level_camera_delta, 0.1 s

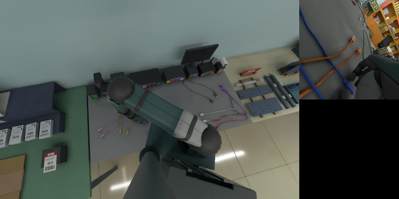R -66 906 155, -4 97 -26, 99 0 -15, 12, tips 17 28 106, 18 67 107, 6 43 74. Base. Head 15 69. Camera 903, 0 93 36, 100 0 0

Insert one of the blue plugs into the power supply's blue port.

R500500500500500500493t500505500i500495500m500500500 B500500500 E499500
